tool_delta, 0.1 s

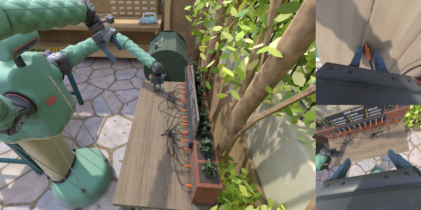R -197 381 771, 50 87 -4, -8 0 -100, 110. L -13 938 1212, 0 100 -4, 100 0 -2, 35. Base. Camera 1761, -1 68 73, 100 1 0

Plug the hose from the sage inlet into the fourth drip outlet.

R499499499500500500500 L500499503500500500465
